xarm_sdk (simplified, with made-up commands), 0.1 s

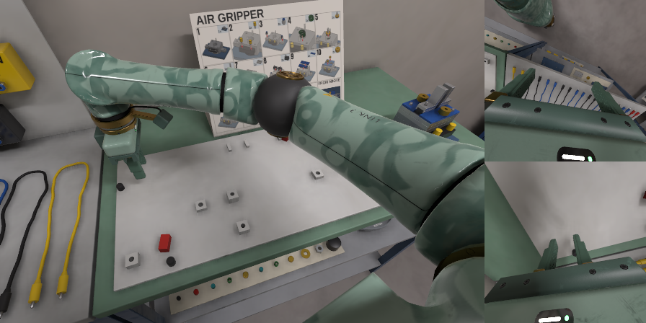R 561 0 916, 0 1 -100, -97 26 0, 31. L 268 412 1122, 0 0 -100, 0 100 0, 110. Base. Head -29 49. Camera 156 -36 1318, 58 -32 -75, -48 -88 0
right.set_servo_cartesian([560.7, 0.2, 916.0, 180.0, 0.4, -105.2])
right.set_gripper_position(240)
left.set_servo_cartesian([268.4, 412.0, 1122.3, 179.8, 0.1, -180.0])
left.set_gripper_position(850)
base.move(0.0, 0.0, 0.0)
head.move(-28.5, 48.7)

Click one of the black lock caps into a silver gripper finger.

right.set_servo_cartesian([560.7, -0.8, 916.0, 180.0, 0.5, -105.2])
left.set_servo_cartesian([268.3, 411.0, 1122.7, 179.8, 0.1, -180.0])
base.move(1.6, 7.1, 4.0)
